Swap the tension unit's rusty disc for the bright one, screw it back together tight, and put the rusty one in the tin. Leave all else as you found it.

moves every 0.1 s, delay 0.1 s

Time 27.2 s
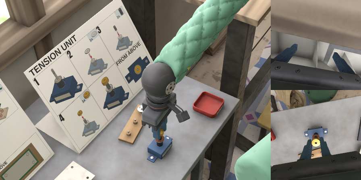C546 R508756449500600500454500411024e601659522 L378729454500600500559500581110e405691331

R500499499500448500500
R500499499500447500500e495518510
R500499499500448500500
R500499499500446500500e494521511
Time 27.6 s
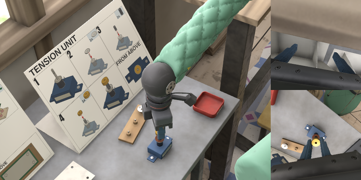C546 R508756449500600500528500404024e601664526 L378729454500600500559500581110e405691331

R500499498500447500500
R500499498500446500500e494520510
R500499498500447500500
R500499498500448500500e494519509
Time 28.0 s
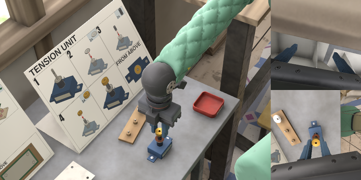C546 R508756449500600500588500452024e600671529 L378729454500600500559500581110e405691331

R501499498500447500500
R501499498500448500500e494518507
R501499498500448500500e496506502
R501499498500448500500
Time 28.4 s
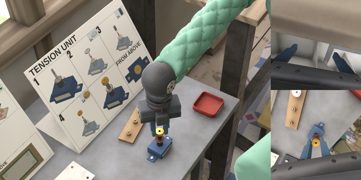C546 R508756449500600500596500527024e599677532 L378729454500600500559500581110e405691331

R501499498500448499500
R501499498500447499500
R501499498500448500500e496505502
R501499498500449500500e498497499
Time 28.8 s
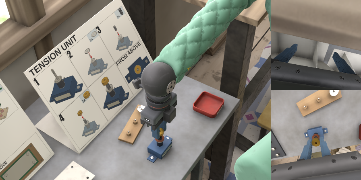C546 R508756449500600500551500586024e599678532 L378729454500600500559500581110e405691331

R501499499500450499500e497494497
R501499499500451499500e497496498
R501499499500456500500e497493496
R501498499500465500500
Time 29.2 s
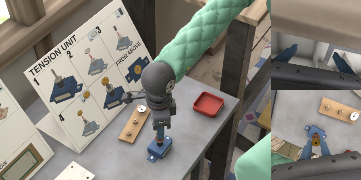C546 R508756449500600500481500598024e599676531 L378729454500600500559500581110e405691331

R501495499501481500500
R501493499
hold
R501497499500500500500
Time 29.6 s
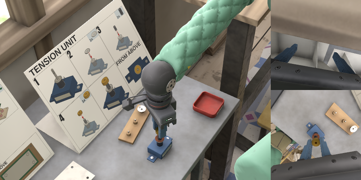C546 R508754449500600500458500591024e600673530 L378729454500600500559500581110e405691331

hold
hold
R500492498
R501487499500501500500
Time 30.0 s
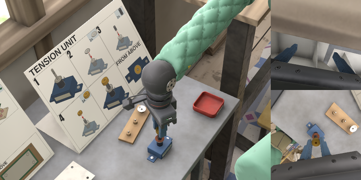C546 R508754449500600500458500591024e600673530 L378729454500600500559500581110e405691331

R504486505500504500500
R508488513500508500500
R513493522500513500500
R517496527500517500500e533516506
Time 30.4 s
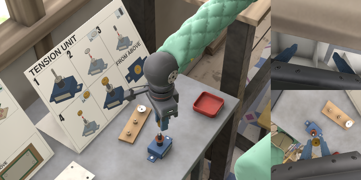C546 R510749453500600500466500594024e606673530 L378729454500600500559500581110e405691331

R518499529500518500500e534520507
R517500529501518500500e532519505
R517505530501518500500e532521504
R516513527501517499500e527522505
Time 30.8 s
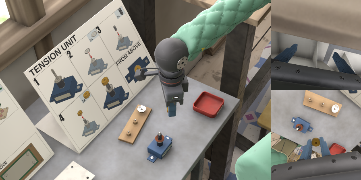C546 R518749465500600500491500600024e622680532 L378729454500600500559500581110e405691331

R512524520500512499500e516522506
R507534511500507500500
R503538504501503500500e495505503
R501537500e490499502
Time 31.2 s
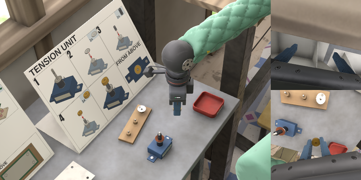C546 R522761473500600499507501600024e631688533 L378729454500600500559500581110e405691331

R500527498e490500503
R501517498e492504503
R501511499e492499501
R500508499e493496501
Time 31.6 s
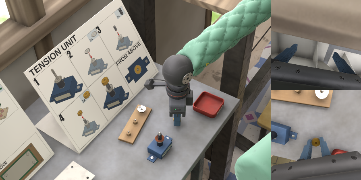C546 R523773473500600500507500600024e629689534 L378729454500600500559500581110e405691331

R500504499e494496500
hold
hold
hold
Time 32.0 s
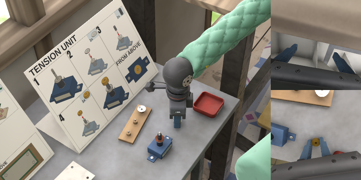C546 R522775473500600500507500600024e628688534 L378729454500600500559500581110e405691331

R500498499500500500512
hold
hold
hold
hold
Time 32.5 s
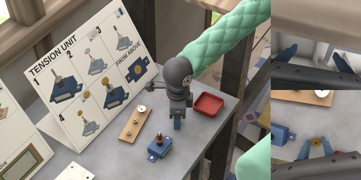C546 R522774473500600500507500600036e628687534 L378729454500600500559500581110e405691331

R500492499
R500484499
R501472498
R501462498
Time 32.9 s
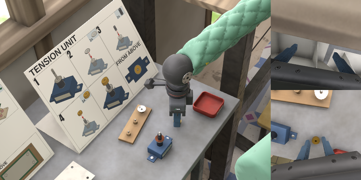C546 R522770473500600500507500600036e629686533 L378729454500600500559500581110e405691331

R500456498e504488495
R498456495500501500494e501487496
R491466483e482478495
R483478469500502500500e462469493
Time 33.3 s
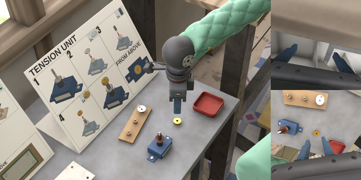C546 R522753472500600500508500600030e632681531 L378729454500600500559500581110e405691331

R477490459500502500500e447467491
R475497456500502500500e443469490
R478503459500502500500e445475490
R483507466500502500500e452483492
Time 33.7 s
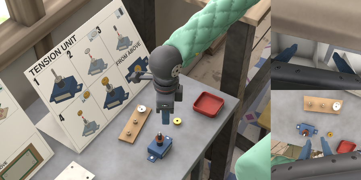C546 R512750456500600501511499599030e614667527 L378729454500600500559500581110e405691331

R491515479
R496521491
R500520498
R501513499
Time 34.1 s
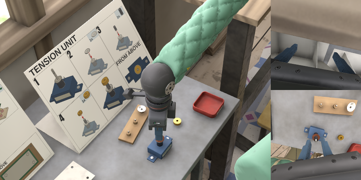C546 R508757449501600501512499599030e600662525 L378729454500600500559500581110e405691331

R501506499
hold
hold
hold
R500498499500500500477
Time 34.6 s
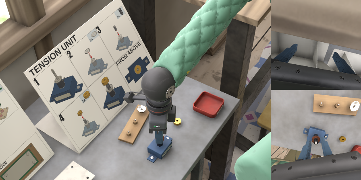C546 R508760449500600500512500599030e599663525 L378729454500600500559500581110e405691331

hold
hold
hold
hold
hold
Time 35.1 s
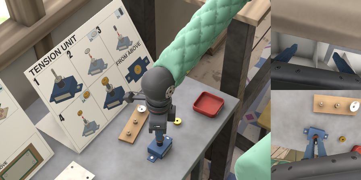C546 R508760449500600500512500599011e599663525 L378729454500600500559500581110e405691331

R501498499
R501493499500500500504
R500486499
R500480498
R500478499
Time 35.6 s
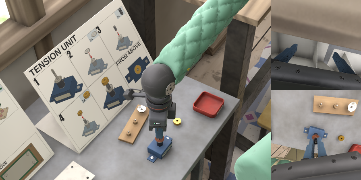C546 R508756449500600500512500599011e600663525 L378729454500600500559500581110e405691331

R500477502500501500500e507501501
R500480508e509504503
R500486522500501500500e516511507
R500494536500502500500
